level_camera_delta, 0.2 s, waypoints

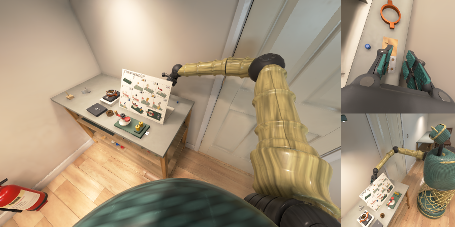R -46 543 857, -43 82 38, 50 -14 85, 37. Base. Camera 635, 0 71 70, 100 0 0

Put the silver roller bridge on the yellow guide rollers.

R501520501501498500500 B500500500
